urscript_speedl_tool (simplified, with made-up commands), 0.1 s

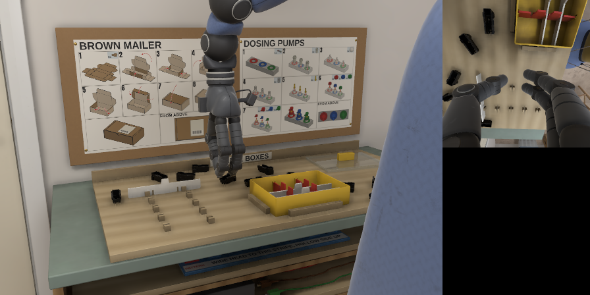R -2 260 867, 1 100 -2, 36 -2 -93, 29, tips 0 -29 176, 15 23 178, -15 22 178. Base. Camera 364, 0 25 97, 100 1 0

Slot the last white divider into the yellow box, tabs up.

speedl(in_tool([-0.128, -0.124, -0.001, 0.00, 0.00, 0.00]), a=5)
rq_move(226)
set_thumb([0.000, 0.061, -0.025])
set_index([0.000, -0.048, -0.017])
set_middle([0.000, -0.049, -0.018])
set_base([0.000, 0.000, 0.00])
